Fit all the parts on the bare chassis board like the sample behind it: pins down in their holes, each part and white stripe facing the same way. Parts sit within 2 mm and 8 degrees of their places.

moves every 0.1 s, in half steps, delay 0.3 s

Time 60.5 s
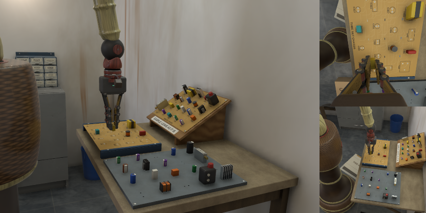C513 R458583524500600499591500542011e430416507

R464520591
R474518564
R487510534
R498504511
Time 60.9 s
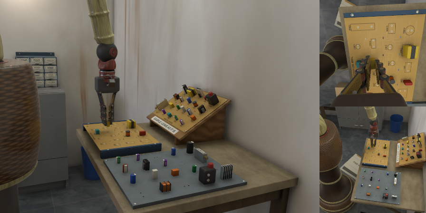C513 R449587549500600498591500542011e423422523

hold
hold
hold
hold
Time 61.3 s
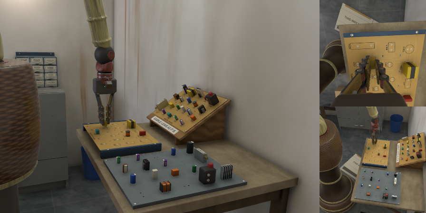C513 R447590556500600499591500542011e422424525

hold
hold
hold
R502496494
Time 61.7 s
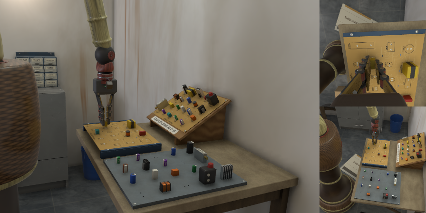C513 R447590556500600500591500542011e422424526

hold
hold
hold
R500500500
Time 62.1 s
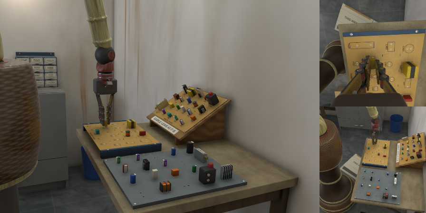C513 R447590555500600500591500542011e422424525

R500502500
R499504497
R497502498
R498500496
R498498496
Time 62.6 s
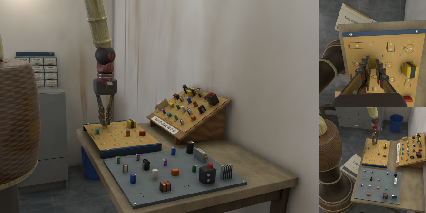C513 R447590556500600500591500542011e423425526

R501498496
R503498495
R504498498
R502498501
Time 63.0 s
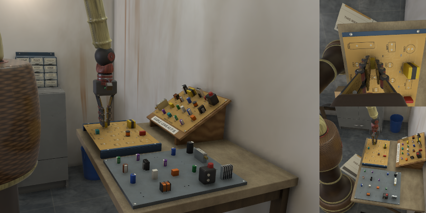C513 R447591556500600500591500542011e423425526

R500500500
R498504499
R499506497
hold
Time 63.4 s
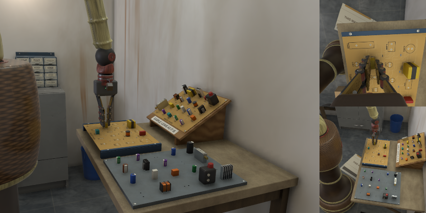C513 R447591556499600499591501542011e423425526

R499500497
hold
hold
R499496497
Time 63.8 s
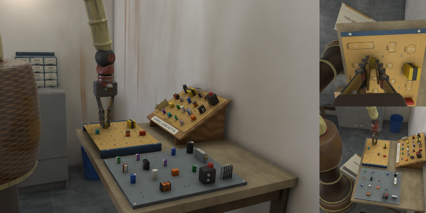C513 R447592556500600500591500542011e423426526

hold
hold
hold
R499498497500500500510
hold
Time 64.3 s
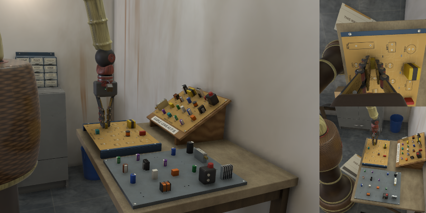C513 R447592556500600500591500542011e423426526

hold
hold
hold
hold
hold
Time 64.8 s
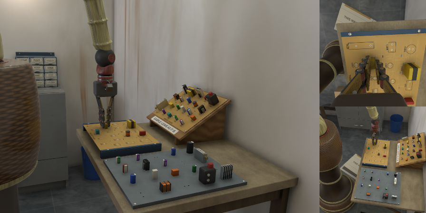C513 R447592556500600499591500542012e423426526

hold
R499494497
R499490497
R501480496
R506460492
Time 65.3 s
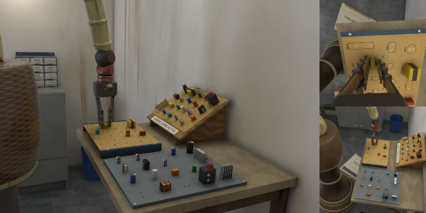C513 R447592556500600499591500542021e423426526

R514440483503500499503
R533428457
R553428427
R570436409
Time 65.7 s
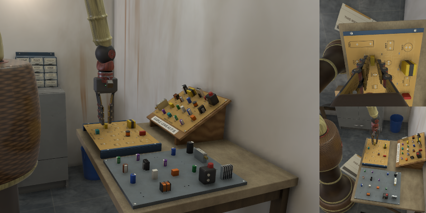C513 R448585554500600500591500542021e422419522

R579448403497500501500
R580470402
R580488402
R577498398
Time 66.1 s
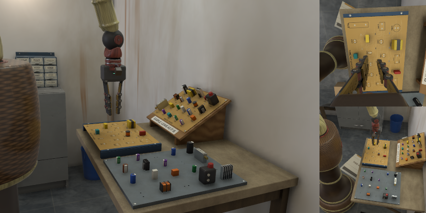C513 R462572536500600501591500542024e426409507

R580498397
R579504399
R577514398
R579530399
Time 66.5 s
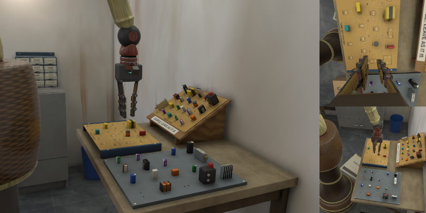C513 R479570515499600501591500542024e436409493

R578546401
R575556401
R574558403
R560554420
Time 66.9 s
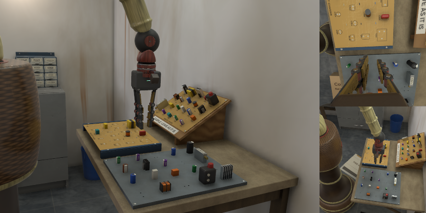C513 R496576494499600501591500542024e448416480

R543546442
R522530467
R508516488
hold
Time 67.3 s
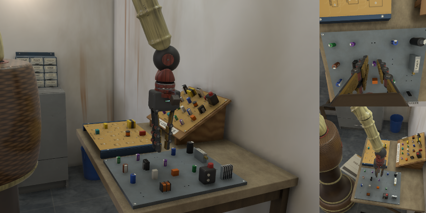C513 R510588477499600501591501542024e458428470

hold
hold
hold
hold
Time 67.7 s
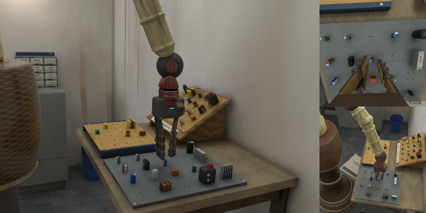C513 R511590475500600500591500542024e459430469

hold
R494498501
hold
R494496501
hold
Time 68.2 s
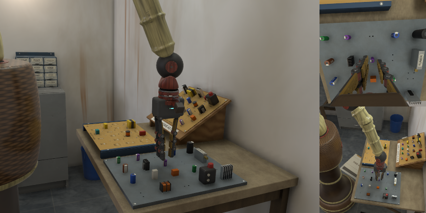C513 R511591475500600500591500542024e459431470

hold
R498504499
R497514501
R497520501
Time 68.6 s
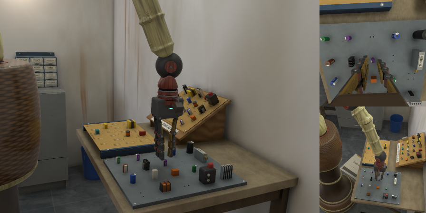C513 R510591475500600500591500542024e459430470

R497520501500500500476
R498516499
R497508501
R497502501
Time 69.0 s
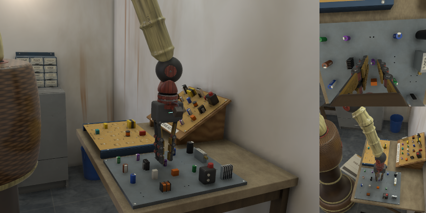C513 R510595475499600500591500542024e461434470

hold
hold
R498500499
hold
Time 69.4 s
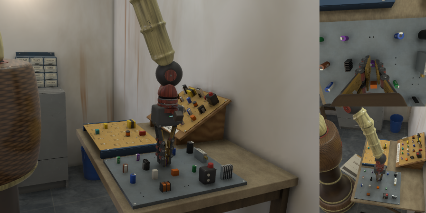C513 R510597475500600500591500542012e461436470

R497502501
hold
hold
R497494501
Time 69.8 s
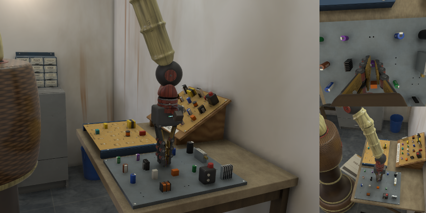C513 R511597475500600500591500542011e462436470

R497484501
R491462506501504498500
R479444517501510498500
R456436541500524500500
R432438563499538502500
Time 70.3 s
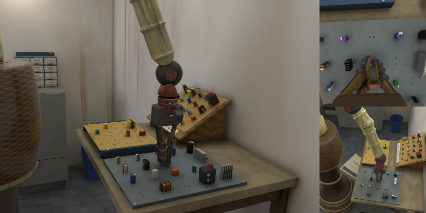C513 R510595475500600500591500541011e460433470

R418446580499550502500
R410458589502554501500
R407476590502556501500
R405490588502558501500
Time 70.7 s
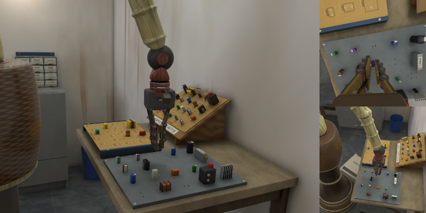C513 R500582486501600500598499521011e450419478

R405498588502558501500
R407496590503556502500
R404498590503556502500
R406500591502556501500
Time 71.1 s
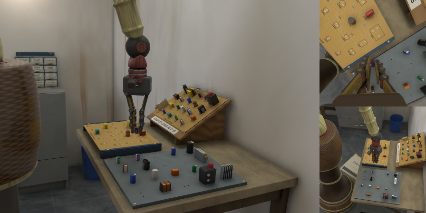C513 R480578505501600499598499478011e439414491

R406510591502558501500
R407518590503558502500
R406530587503556502500
R412536586503554502500
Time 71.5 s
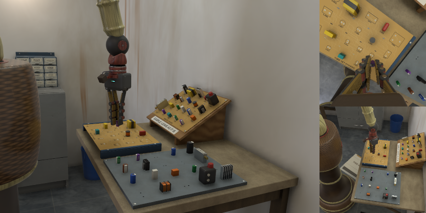C513 R461579525501600499580498440011e429412506

R428536570502544501500
R448532549502532501500
R472522524503518502500
R490510508
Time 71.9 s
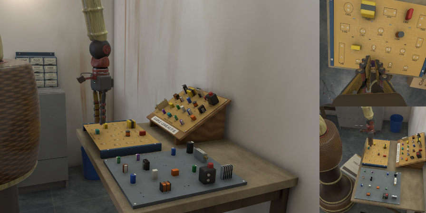C513 R442586543501600499550499413011e419418521

R497502498502502501500
hold
hold
R501498498
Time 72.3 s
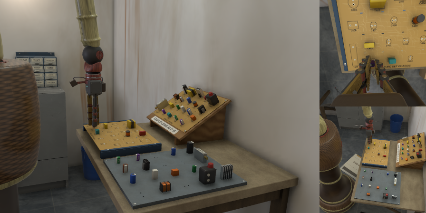C513 R436590549500600500540500408011e418421524

hold
R502500497500498500500
R503504495
R501504496
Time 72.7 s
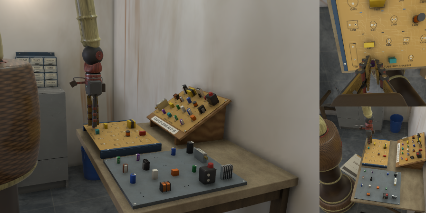C513 R436590549500600500540500408011e418421524

R498502499
R498498499
R501498496
hold
